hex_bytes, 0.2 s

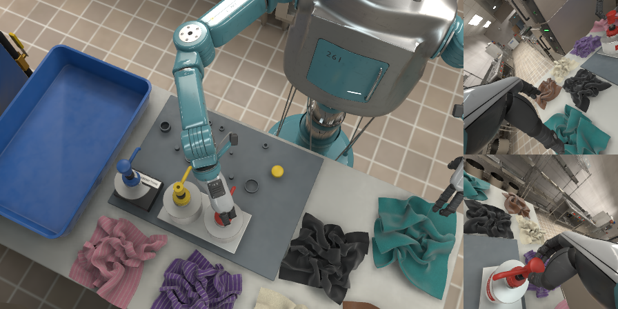R -20 1063 286, 0 100 -1, 36 -1 -93, 29, tips 16 25 124, 24 68 125, 7 69 125. L 500 955 304, 0 100 0, 43 0 91, 96, tips 15 12 123, 21 -106 124, 4 -106 125. Base. Camera 2198, 0 93 37, 100 0 0

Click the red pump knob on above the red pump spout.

801805871800800800DA4800800800800800800800800800800800800800800800000800800800800800800800800800800800800
